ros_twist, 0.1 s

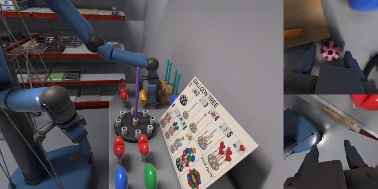R 363 -305 122, 14 17 -98, 77 -64 0, 63. L 659 121 46, 17 -4 -99, -26 -97 0, 67. Base. Camera 563 -744 622, 2 85 -53, 100 2 6

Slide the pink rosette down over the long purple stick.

right_twist: {linear: {x: 0.000, y: 0.000, z: 0.000}, angular: {x: 0.00, y: 0.00, z: 0.00}}
right_gripper: {position: 0.063}
left_twist: {linear: {x: 0.004, y: -0.003, z: -0.075}, angular: {x: 0.00, y: 0.00, z: 0.00}}
left_gripper: {position: 0.067}
cmd_vel: {linear: {x: 0.000, y: 0.000}, angular: {z: 0.00}}
